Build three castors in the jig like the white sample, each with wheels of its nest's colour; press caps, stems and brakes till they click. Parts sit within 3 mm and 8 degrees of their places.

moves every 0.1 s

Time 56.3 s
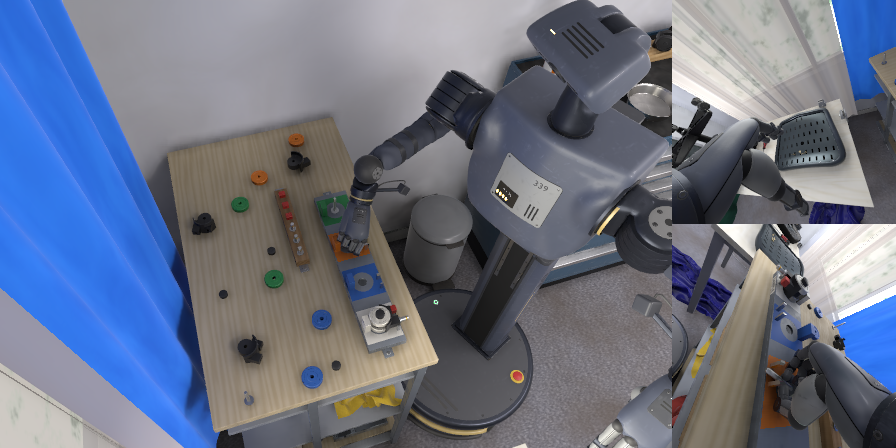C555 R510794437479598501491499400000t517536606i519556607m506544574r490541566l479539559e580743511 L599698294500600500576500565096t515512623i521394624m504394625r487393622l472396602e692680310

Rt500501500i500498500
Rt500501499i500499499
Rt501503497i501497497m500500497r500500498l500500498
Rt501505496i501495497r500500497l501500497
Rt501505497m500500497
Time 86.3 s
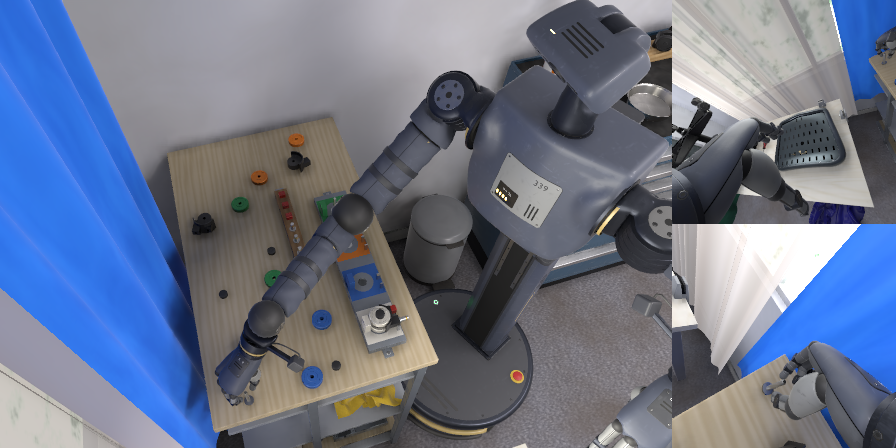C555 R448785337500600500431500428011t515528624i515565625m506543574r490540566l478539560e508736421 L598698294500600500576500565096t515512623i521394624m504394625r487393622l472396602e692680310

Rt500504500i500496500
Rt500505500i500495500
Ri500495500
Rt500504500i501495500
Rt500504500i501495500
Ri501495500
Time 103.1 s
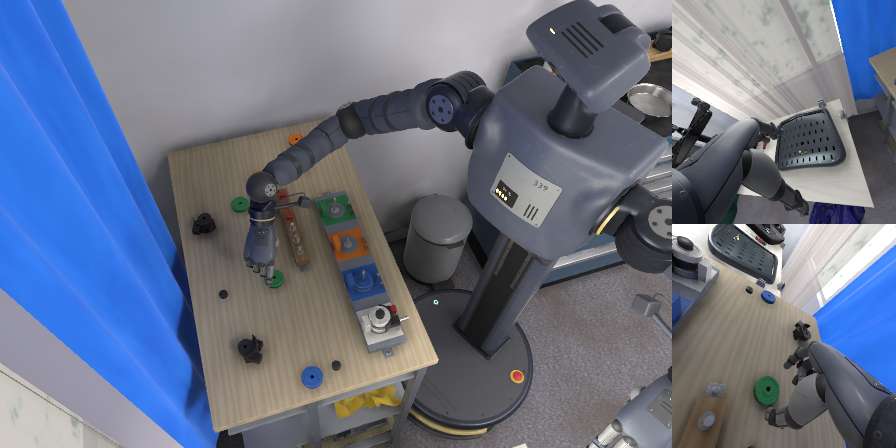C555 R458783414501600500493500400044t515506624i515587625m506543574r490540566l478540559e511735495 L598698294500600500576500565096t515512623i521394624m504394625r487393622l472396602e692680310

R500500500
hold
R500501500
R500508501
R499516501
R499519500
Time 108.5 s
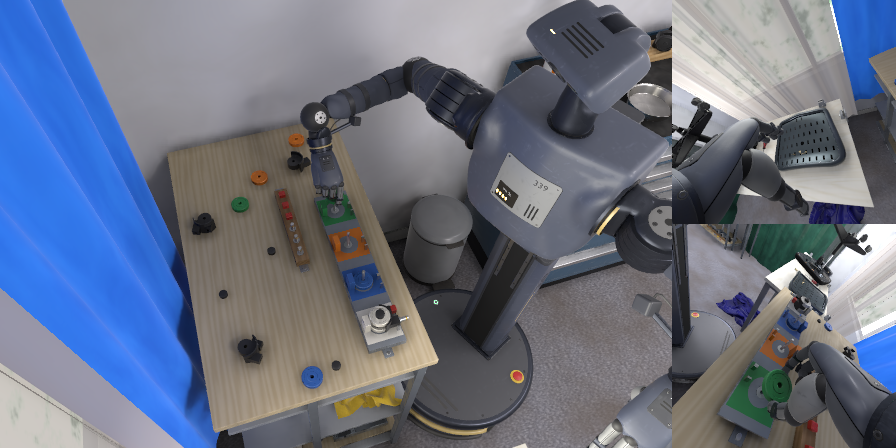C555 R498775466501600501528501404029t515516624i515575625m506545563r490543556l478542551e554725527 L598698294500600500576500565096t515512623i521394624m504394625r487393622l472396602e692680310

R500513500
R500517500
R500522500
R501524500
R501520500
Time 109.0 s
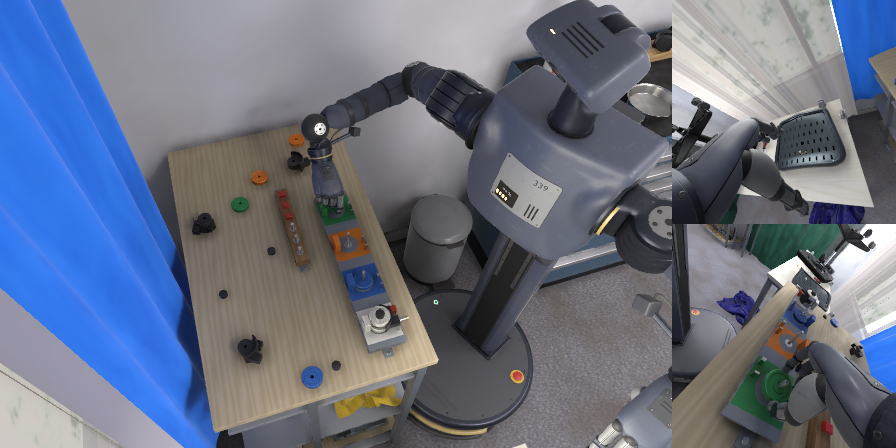C555 R498784466501600501528501404029t515516624i515575625m506545563r490543556l478542551e555728525 L598698294500600500576500565096t515512623i521394624m504394625r487393622l472396602e692680310

R500514500
hold
R500502500
Rt502512498
R500500500
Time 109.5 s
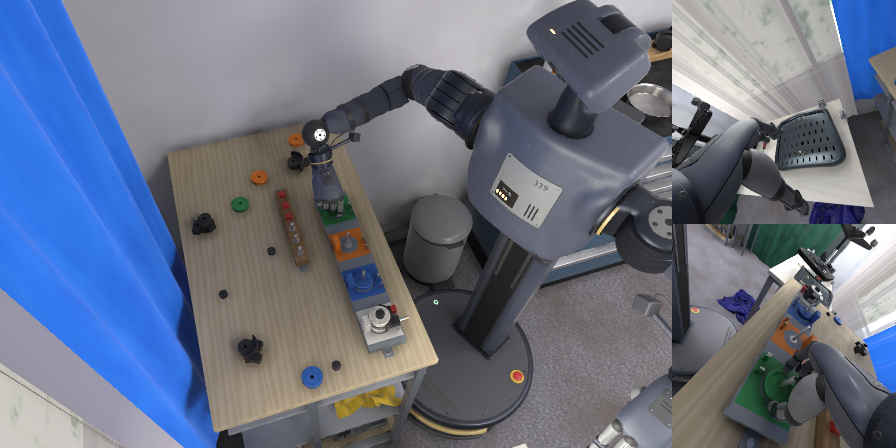C555 R498789466501600501528501404029t515516624i515575625m506545563r490543556l478542551e555729524 L599698294500600500576500565096t515512623i521394624m504394625r487393622l472396602e692680310

Rt502509499i501492499
Rt500503500i500497500
Rt499499500i500501500
Rt499498500i500502500
Rt499497500i500503500
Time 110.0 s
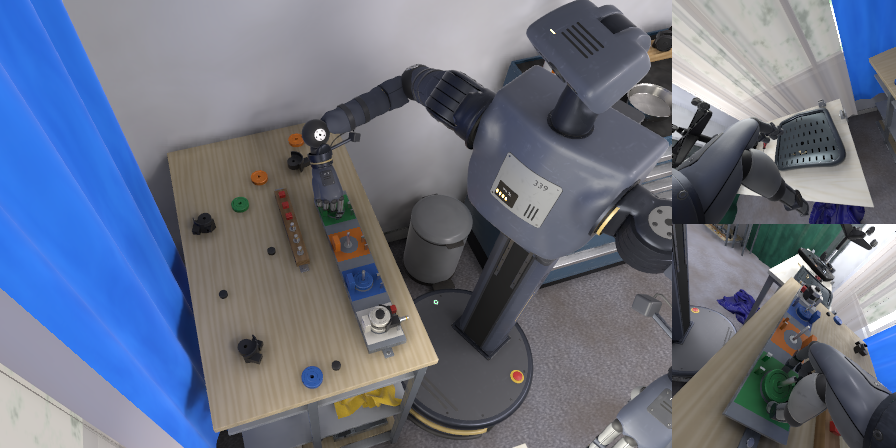C555 R498789466501600501528501404032t516514624i515577625m506545563r490543556l478542551e555729524 L598698294500600500576500565096t515512623i521394624m504394625r487393622l472396602e692680310

Rt499496500i500504500
Rt499492500i500510500m500499505r500498504l500498504
Rt500494500m500498507r500499503l500499503
Rm500499508r500498507l501498506
Rm500500506r500499504
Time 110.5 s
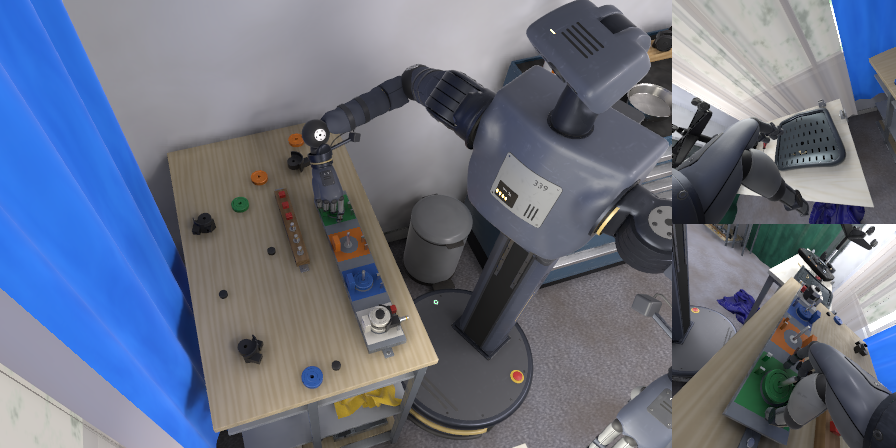C555 R498789466501600501528501404044t515506624i515587625m507543570r490541561l478540556e555729524 L598698294500600500576500565096t515512623i521394624m504394625r487393622l472396602e692680310

R500498500500501500500m500500505r500500504l500500503
R499489500500502500500r500500502l500500502
R497479502500505500500r500500502l500500502
R488473508500509500500
R479473513499513500500r500500502
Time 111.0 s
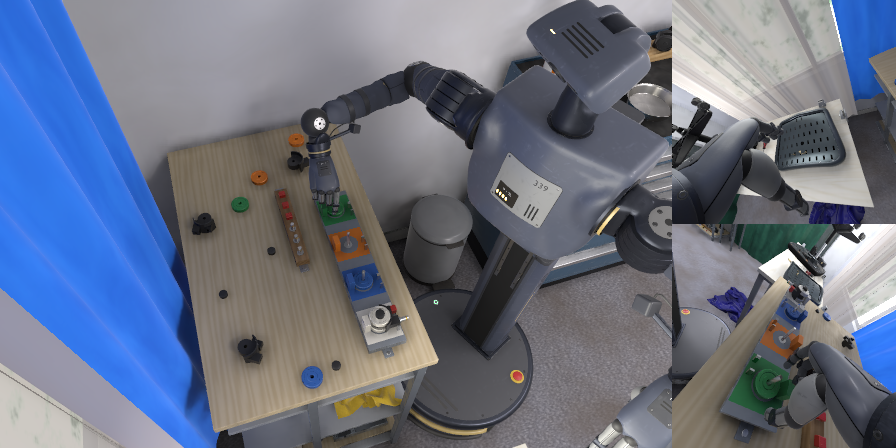C555 R496781467501600501521501402044t515506624i515587625m506543574r490541565l478539559e556727526 L598698294500600500576500565096t515512623i521394624m504394625r487393622l472396602e692680310

R473480517500516500500r500499501
R471490518500518500500r500499501
R466497520500518501500
R462501523500517501500
R459503525500517500500
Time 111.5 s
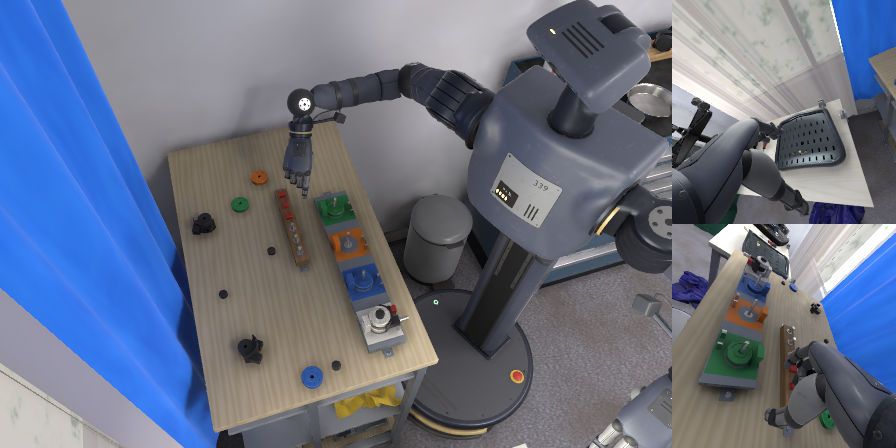C555 R479776477501600500490500401044t515506624i515587625m506543574r490540566l478539559e552728525 L599698294500600500576500565096t515512623i521394624m504394625r487393622l472396602e692680310

R457504526500517500500
R456504527500517501500e478497497
R457505527501517501500
R461505524501517501500
R465505521500517501500
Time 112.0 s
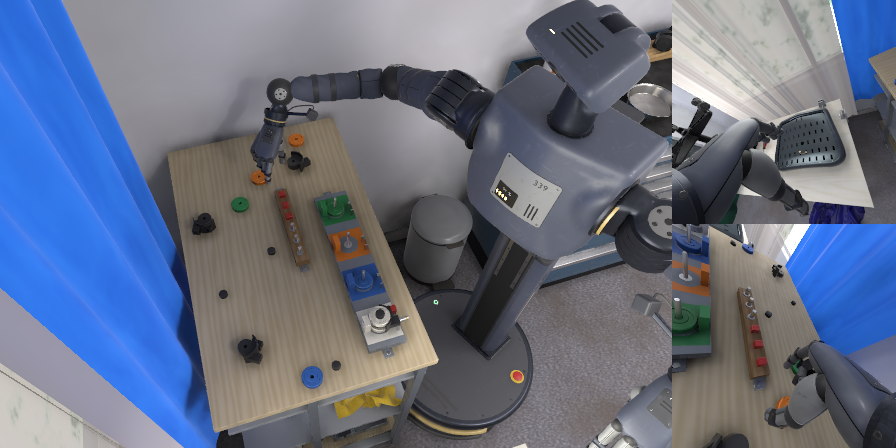C555 R454779493501600500456500410044t515506624i515587625m506543574r490540566l478539559e541727523 L598698294500600500576500565096t515512623i521394624m504394625r487393622l472396602e692680310

R469505519500514501500
R474506517501511501500
R479508513
R485509509500502500500
R492505504
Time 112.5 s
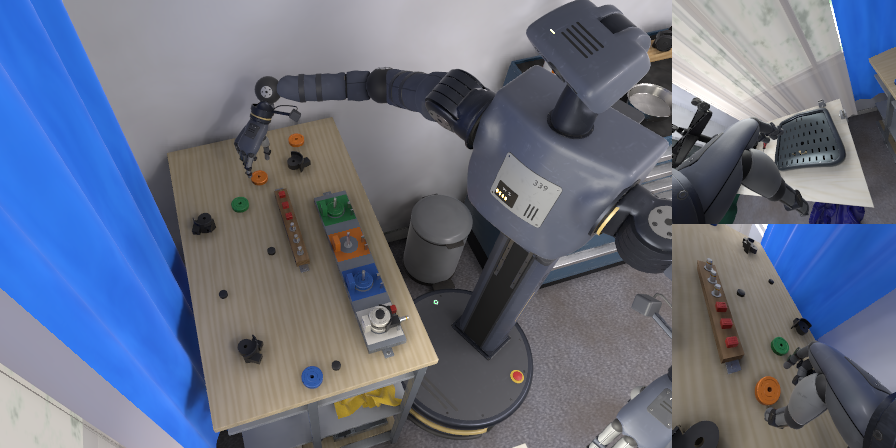C555 R443783500501600499444500417044t515506624i515587625m506543574r490540566l478539559e532727519 L598698294500600500576500565096t515512623i521394624m504394625r487393622l472396602e692680310

hold
R501500500501500501500
hold
hold
R499509500
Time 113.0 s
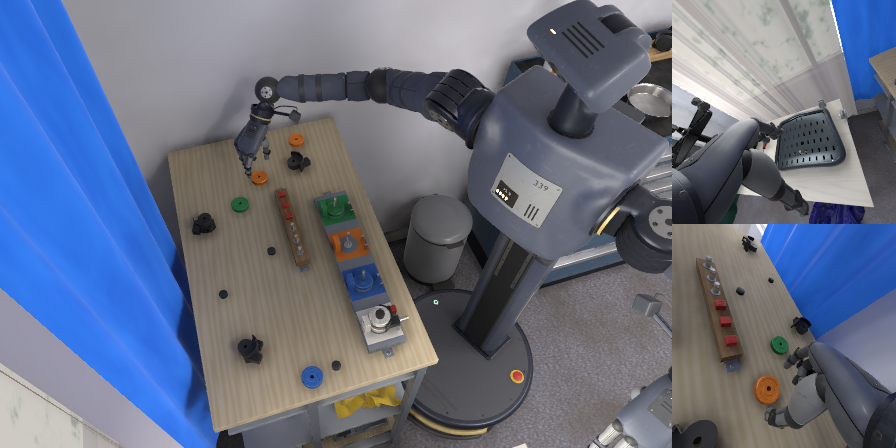C555 R443783500500600500444500417044t515506624i515587625m506543574r490540566l478539559e531727519 L599698294500600500576500565096t515512623i521394624m504394625r487393622l472396602e692680310

R498517501
R499520501
R499517500
R500516500
R500513499
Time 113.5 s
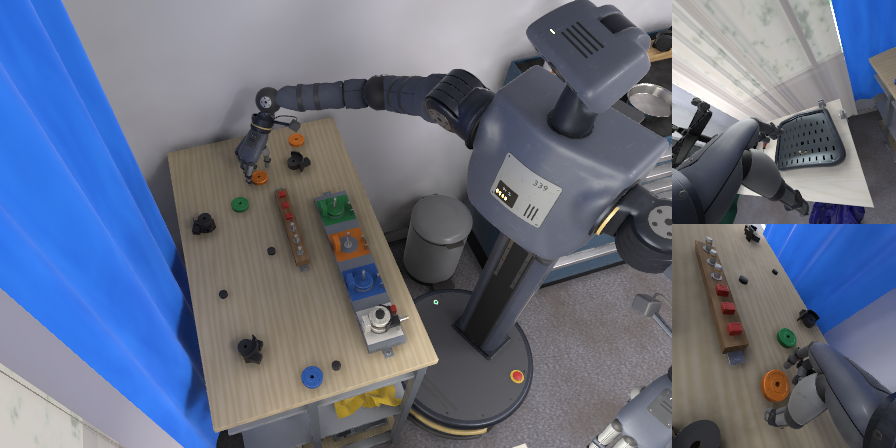C555 R442792500500600500444500417044t515506624i515587625m506543574r490540566l478539559e530730516 L598698294500600500576500565096t515512623i521394624m504394625r487393622l472396602e692680310

R501508500
R500503500
hold
R500500500
Rt500504500i500496500
Rt500505500
Ri500495500
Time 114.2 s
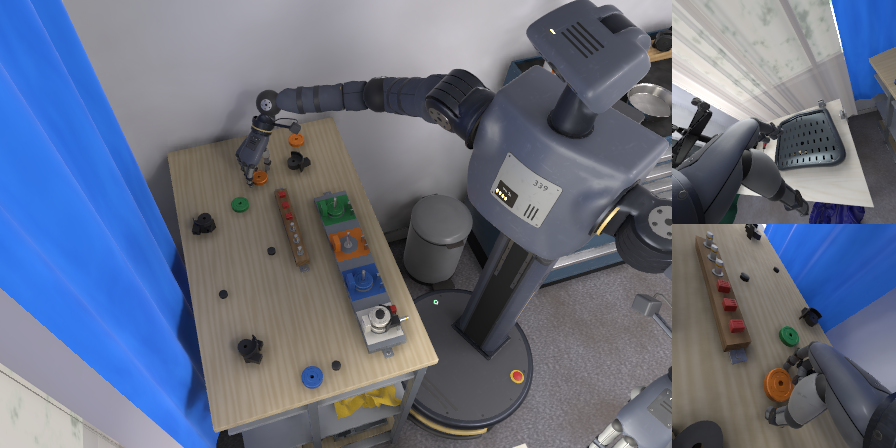C555 R442794500500600500444500417040t515509624i515584625m506543574r490540566l478539559e530731515 L598698294500600500576500565096t515512623i521394624m504394625r487393622l472396602e692680310

Rt500504500i500495500
Rt500504500i500495500
Ri500495500
Rt500503500i500495500
Rt500504500i500495500
Rt500504500i500495500
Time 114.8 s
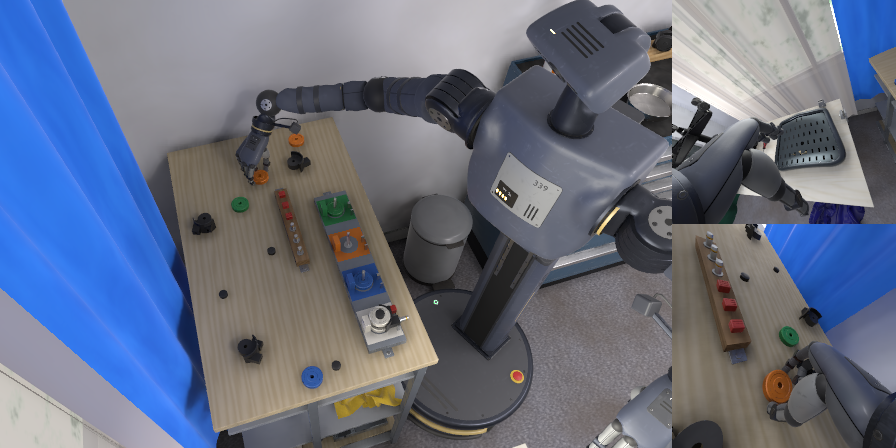C555 R442794500500600500444500417030t515514624i515576626m506543574r490540566l478539559e530731515 L598698294500600500576500565096t515512623i521394624m504394625r487393622l472396602e692680310

Rt500503500i500497500
Rt500507499i501493499m500500498r500500498l501500499
Rt501512499i502489498m500500497r500500497l501500497
R500498500m500500497
R502489498500498500500t501513499i501487498m500500497r500500497
R505478495500496500500t501513498m500500497r500500497l501500498
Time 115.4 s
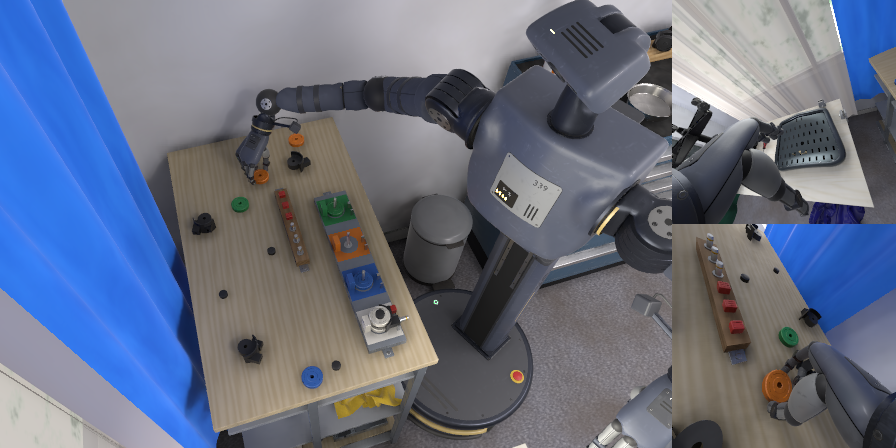C555 R443792500500600500445500416029t515515625i516575625m507543571r490540563l479539556e530730516 L598698294500600500576500565096t515512623i521394624m504394625r487393622l472396602e692680310

R514473487499493500500m500500497l501501498e510490513
R524474478499490500500m500500497r500500497l500500498
R531480471500486499500m500500497l500500498
R534485468500483499500m500500497r500501497l500500498
R536489465500483500500
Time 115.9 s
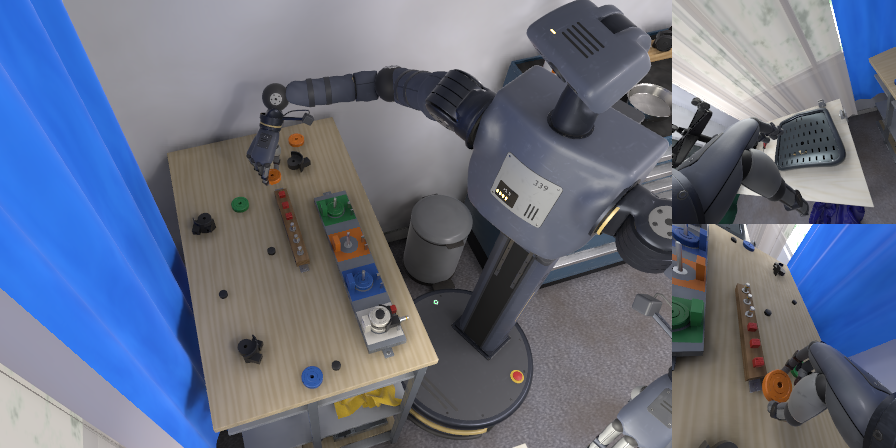C555 R455780488500600500464500407028t515516624i515575626m507544566r490540559l479540553e538727522 L599698294500600500576500565096t515512623i521394624m504394625r487393622l472396602e692680310

R537491463499485500500m500501498l500501498
R538491463499486499500m500501498r499501498
R539491463499486499500e513499504
R539491463500486500500e511498504
R539492462500487500500r500502499l500501500e509499503
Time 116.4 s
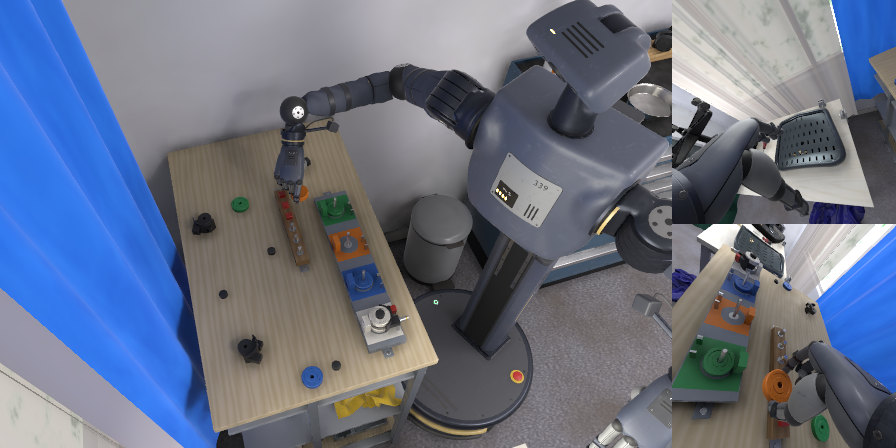C555 R475775468499600500490500400029t515516624i515575626m507545563r490541556l478541551e546728524 L598698294500600500576500565096t515512623i521394624m504394625r487393622l472396602e692680310

R539492462499487499500e505499502
R539491463499486499500
R538491464499485499500
R536493465499484500500
R533495468499485500500
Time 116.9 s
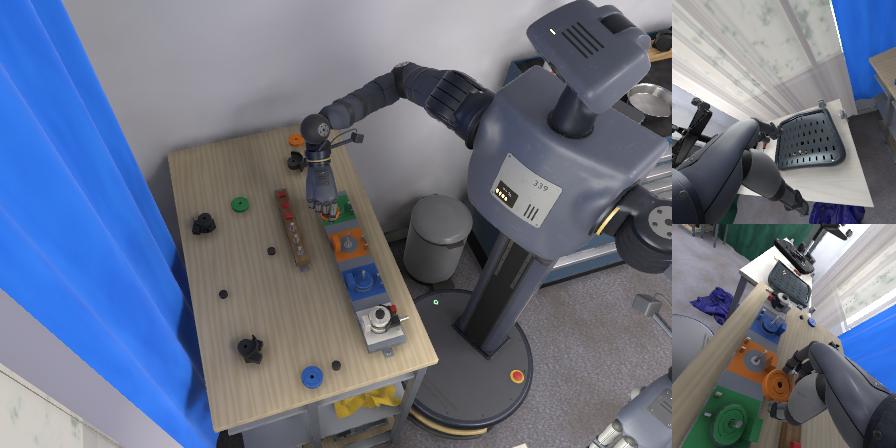C555 R496771448500600500517500401029t515516624i515575626m507545563r490543556l478542551e546727524 L598698294500600500576500565096t515512623i521394624m504394625r487393622l472396602e692680310

R528497472500488499500
R521500479500493499500
R515503486
R508503493
R503502497
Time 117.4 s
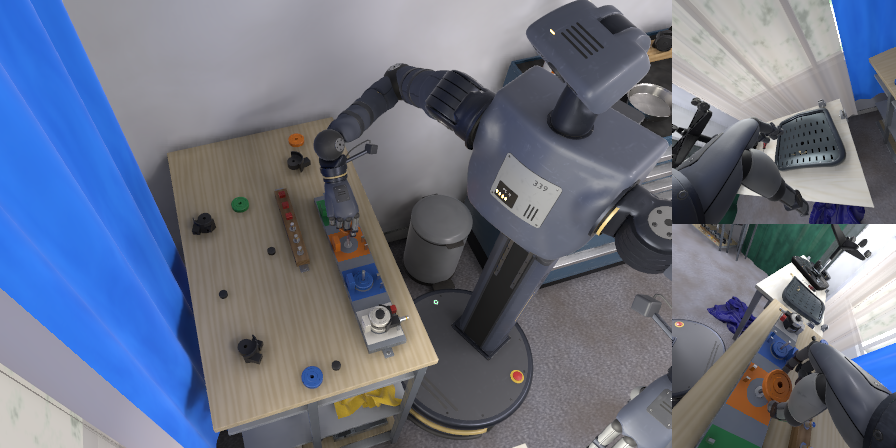C555 R506771438500600500529500404029t515516624i515575626m507545563r490543556l478542551e543727523 L598698294500600500576500565096t515512623i521394624m504394625r487393622l472396602e692680310

hold
R500500500
hold
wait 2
R500505499
R499511498500500501500
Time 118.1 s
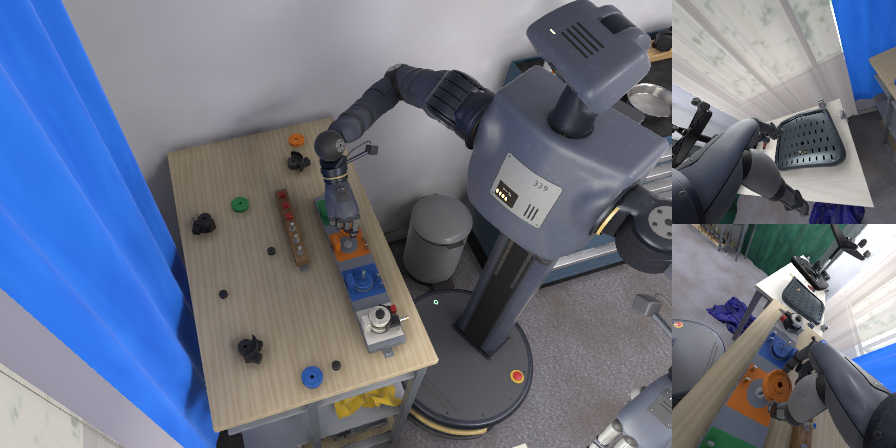C555 R507772438500600500528499404029t515516624i515575626m507545563r490543556l478542551e543728523 L598698294500600500576500565096t515512623i521394624m504394625r487393622l472396602e692680310

R499512498
R499511499
R500513499
R500516500
R501522500
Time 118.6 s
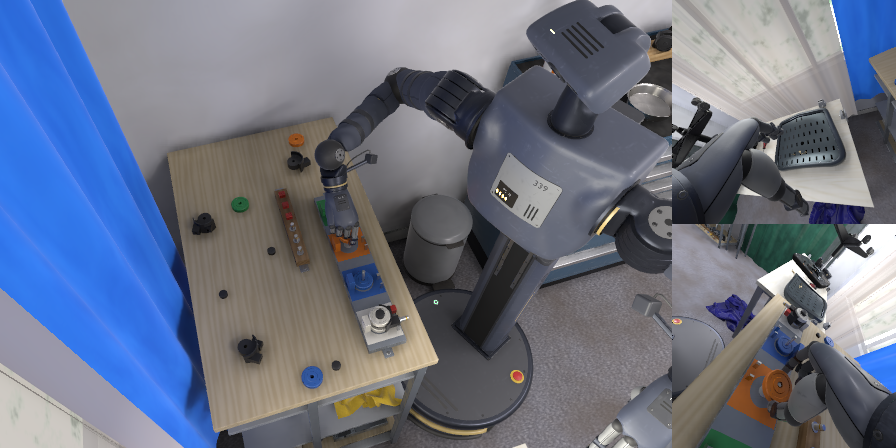C555 R506780437500600500528500404029t515516624i515575626m507545563r490543556l478542551e544730522 L598698294500600500576500565096t515512623i521394624m504394625r487393622l472396602e692680310

R501525500
R500521500
R500514500
R500506500
hold
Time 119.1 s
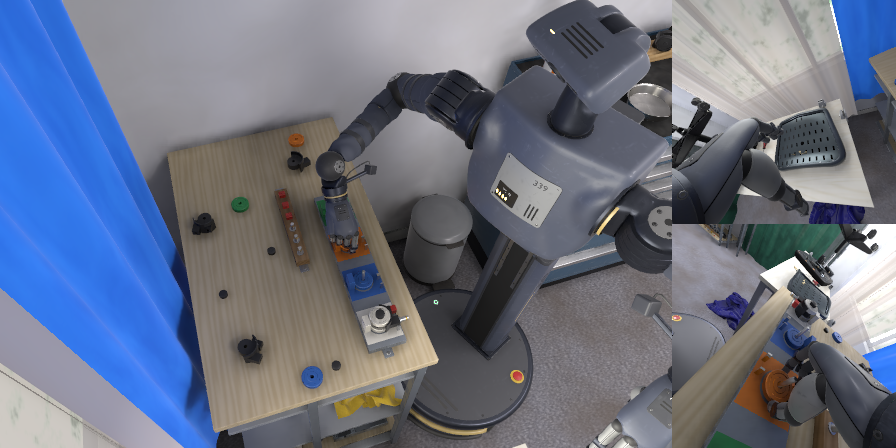C555 R506789437500600500528500404029t515516624i515575626m507545563r490543556l478542551e545732520 L598698294500600500576500565096t515512623i521394624m504394625r487393622l472396602e692680310

hold
R500500500
Rt500509499i501490499
Rt500503500i500497500
Rt500499500i500501500
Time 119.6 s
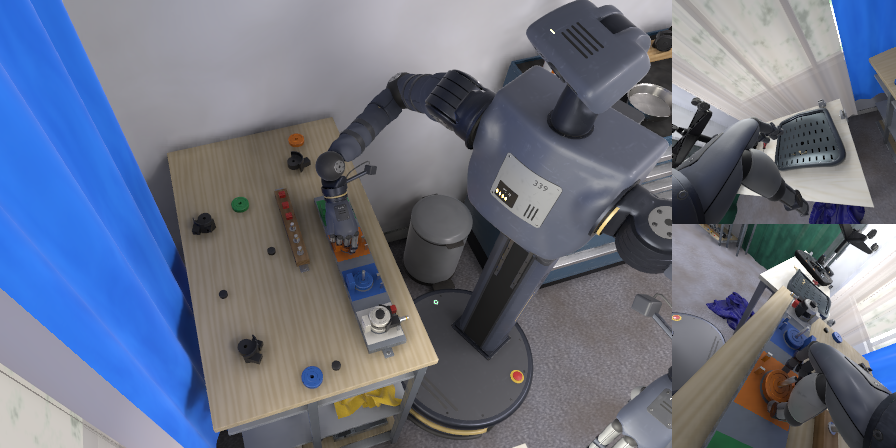C555 R506789437500600500528500404029t515516624i515575626m507545563r490543556l478542551e545732520 L598698294500600500576500565096t515512623i521394624m504394625r487393622l472396602e692680310

Rt500498500i500502500
Rt500497500i500503500
Rt500496500i500504500
Rt500489500i500512500m500499505r500498504l501498502
Rt500490500i500513500m500500506r500499504l501497503
Rm500500506r500498507l500499504
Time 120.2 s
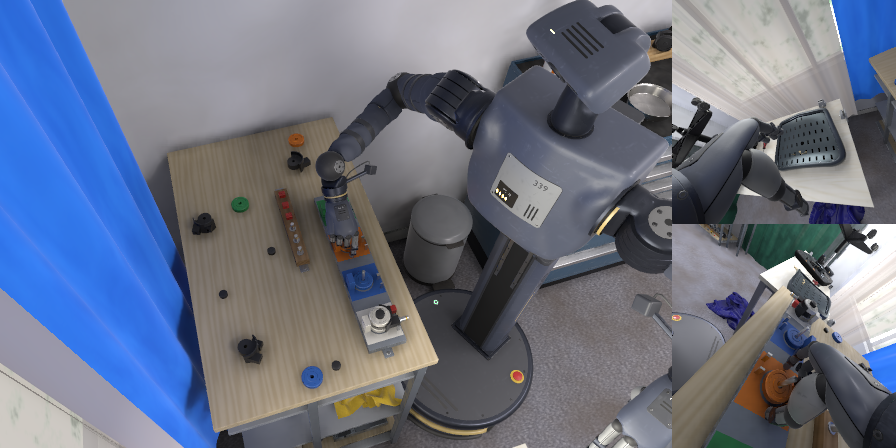C555 R506789437500600500528500404042t515507625i515585626m507544566r490542558l478541552e545732520 L598698294500600500576500565096t515512623i521394624m504394625r487393622l472396602e692680310

Rm500500506l500499503
R500498500m500499505r500500504
R499488500501501500500r500500502l500500502
R497477497501503500500r500500502
R489471486500505500500l501500502
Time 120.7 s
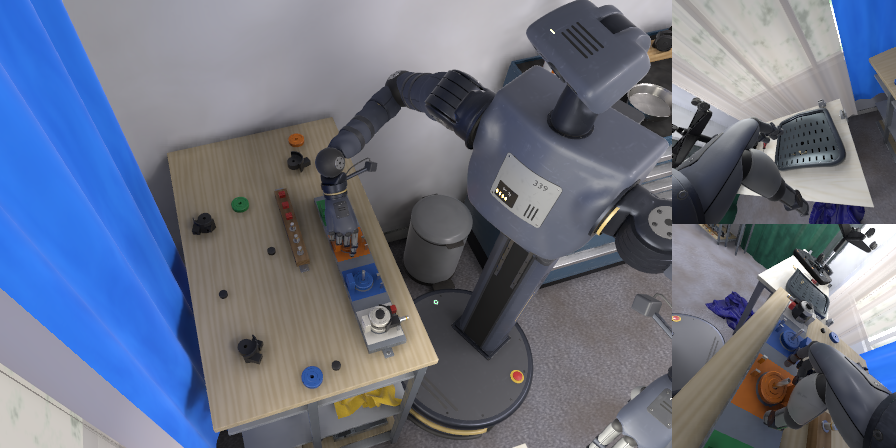C555 R506784437499600500527501404050t515502624i515592626m507543574r490541564l478539557e544731521 L598698294500600500576500565096t515512623i521394624m504394625r487393622l472396602e692680310

R480470475500507500500r500500502l501500502
R472478465500510500500
R467488460500513500500l500500502
R465495458500512500500l500500501e466517465
R466499457499510500500
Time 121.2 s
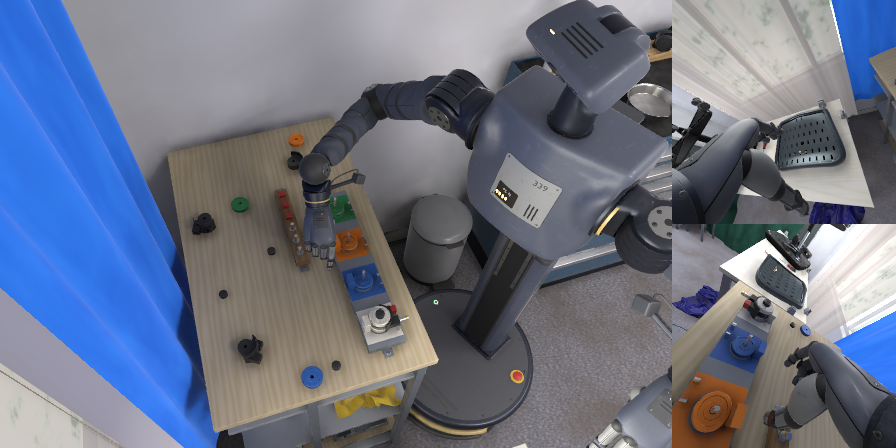C555 R493774421500600501510501401050t515502625i515592626m507543574r490541566l479539559e526735509 L598698294500600500576500565096t515512623i521394624m504394625r487393622l472396602e692680310

R466501457499509500500
R466501457500509500500
R466501457500509500500
R466501457499509501500
R466501457499509501500
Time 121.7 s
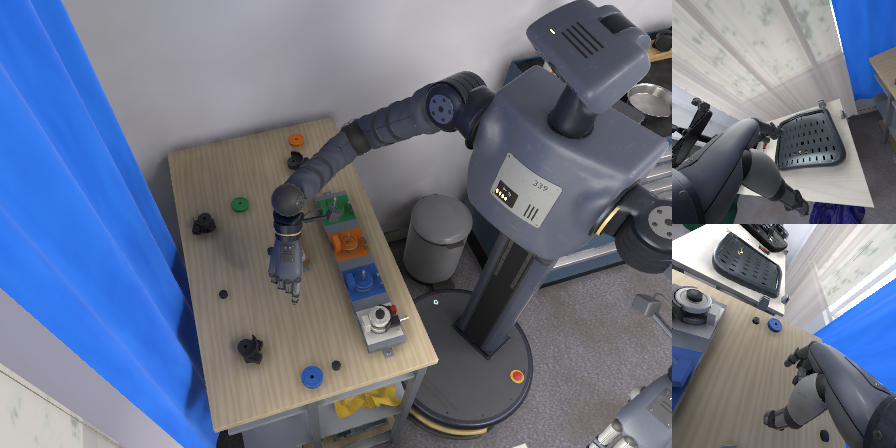C555 R473775396501600501492501400050t515502625i515592626m507543574r490541566l479539559e512743485 L598698294500600500576500565096t515512623i521394624m504394625r487393622l472396602e692680310

R466501457500509501500
R466501457500510501500
R466502458499510500500
R468503459499510500500
R471505463500509501500
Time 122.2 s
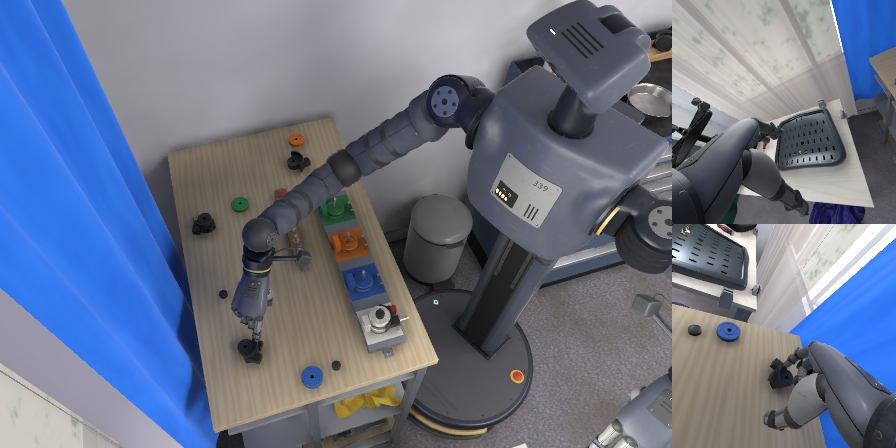C555 R454775373501600501474501403050t515502625i515592626m507543574r490541566l479539559e504742459 L598698294500600500576500565096t515512623i521394624m504394625r487393622l472396602e692680310

R478508472500506501500
R486509482
R494507492
hold
hold
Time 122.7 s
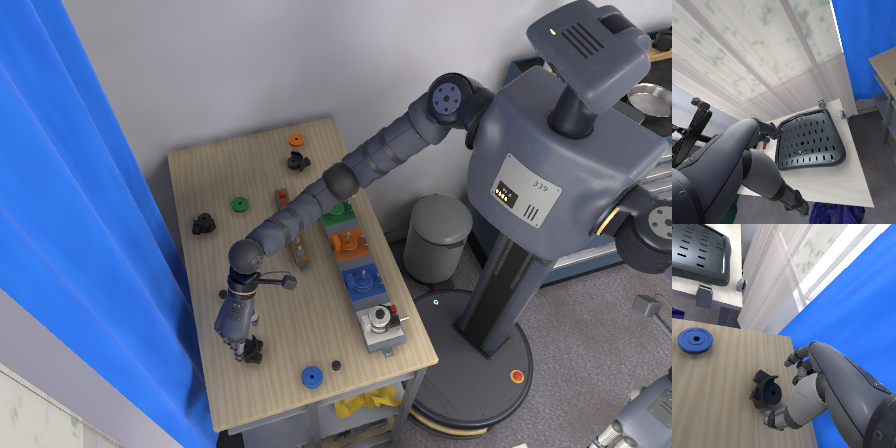C555 R447778364501600501469501405050t515502625i515592626m507543574r490541566l479539559e502740448 L598698294500600500576500565096t515512623i521394624m504394625r487393622l472396602e692680310

R500500501
hold
hold
R500507500
R500514501
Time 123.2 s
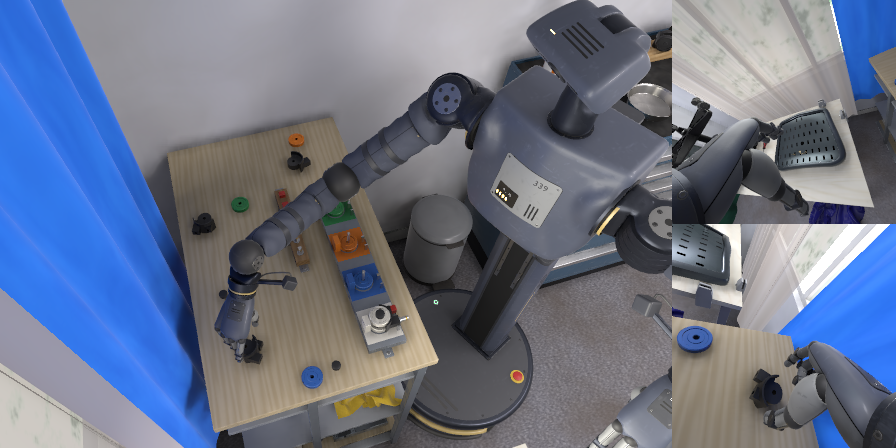C555 R447780365501600501469501405050t515502625i515592626m507543574r490541566l479539559e502740448 L598698294500600500576500565096t515512623i521394624m504394625r487393622l472396602e692680310

R501517501
R501515501499500501500
R500514500
R500511500500500500500
R500507500
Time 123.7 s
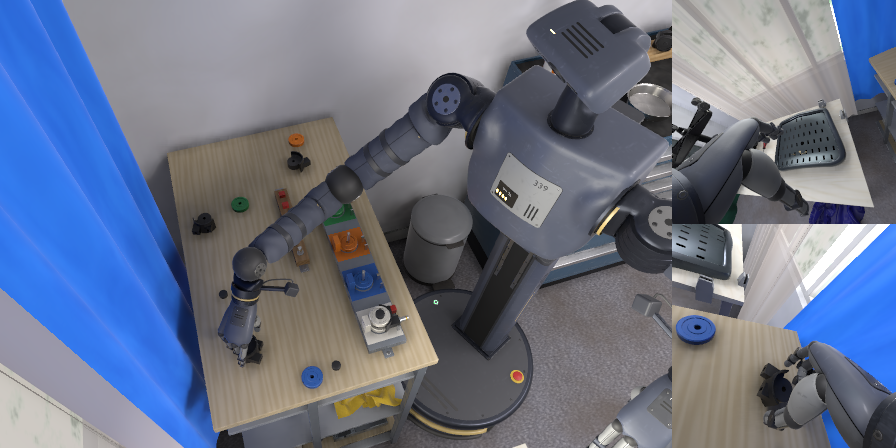C555 R447787365500600500469500405050t515502625i515592626m507543574r490541566l479539559e504742448 L598698294500600500576500565096t515512623i521394624m504394625r487393622l472396602e692680310

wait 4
Rt500504500i500498500
hold
Rt500504500i500497500
Rt500504500
Rt500504500i500497500
Rt500504500
Rt500504500i500498500
Ri500497500
